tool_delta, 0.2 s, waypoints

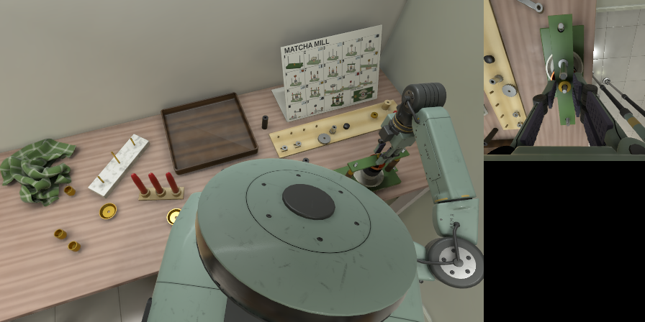R 418 782 481, 0 100 -1, 23 -1 -97, 27. Base. Camera 941, -1 86 51, 100 1 0

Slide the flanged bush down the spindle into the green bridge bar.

R500500500500500500483 B500500500
